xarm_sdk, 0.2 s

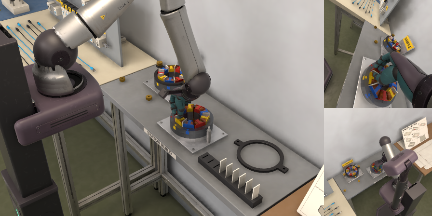R 443 -37 938, 0 6 -100, 30 95 6, 13, tips 15 35 123, 24 63 125, 6 63 125, -10 41 60, -22 41 54. Base. Camera -268 -969 1806, 46 67 -58, 81 -58 -2
arm.set_servo_cartesian([443.0, -37.3, 938.3, 176.5, -0.9, 162.4])
arm.set_gripper_position(117)
arm.move_thumb(15.0, 35.1, 123.0)
arm.move_index(24.1, 63.1, 124.9)
arm.move_middle(5.8, 63.5, 124.7)
arm.move_ring(-9.8, 41.2, 60.1)
arm.move_little(-22.1, 41.0, 54.3)
base.move(0.0, 0.0, 0.0)

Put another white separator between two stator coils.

arm.set_servo_cartesian([443.2, -38.1, 947.2, 176.5, -0.9, 162.4])
arm.set_gripper_position(163)
arm.move_thumb(15.0, 28.8, 123.8)
arm.move_index(23.5, 61.5, 125.0)
arm.move_middle(6.8, 61.1, 124.7)
arm.move_ring(-9.8, 40.1, 65.0)
arm.move_little(-21.1, 39.3, 58.1)
